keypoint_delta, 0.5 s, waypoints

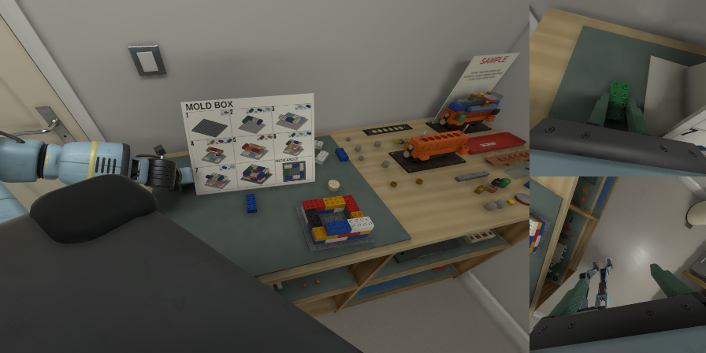R 446 235 -1, 0 100 0, 84 0 -54, 110. L -294 536 515, -13 77 63, 98 0 21, 30. Base. Head 33 45. Camera 567, 0 71 71, 100 0 0

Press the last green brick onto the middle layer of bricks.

R500500500 L505459476470499493529499505 B500500500
